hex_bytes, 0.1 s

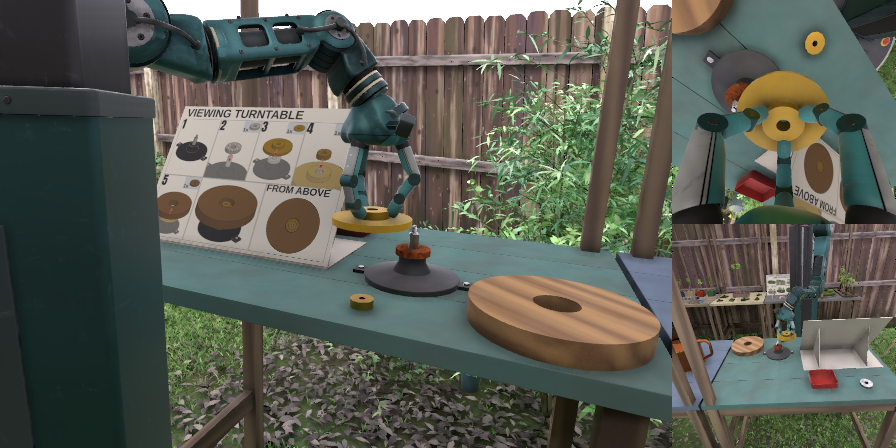R 57 121 661, 1 100 0, -98 1 18, 43, tips 0 -30 152, 25 14 151, -27 16 152. Base. Camera 239, 1 22 98, 100 -3 0

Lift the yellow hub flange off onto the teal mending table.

85B8DB8B0800800800CE9800800800800800800800800800800800800
